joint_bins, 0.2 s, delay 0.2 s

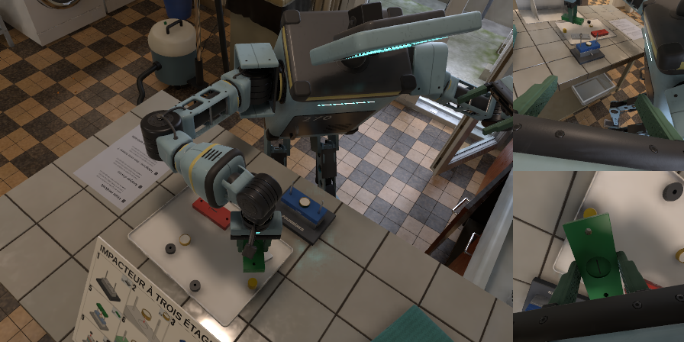R joints 127 55 -86 98 -84 100 51, 521 -321 104, 1 -1 -100, -12 -99 0, 50. L joints 60 64 20 123 -40 92 -25, 316 283 286, 5 -89 -45, -100 -4 -3, 110. Torso joints 391. Base. Camera 949 -439 950, -60 15 -78, 16 98 6

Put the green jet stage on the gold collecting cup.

131 122 136 143 136 134 98 87 128 128 128 128 128 128 128 255 128 128 128 128
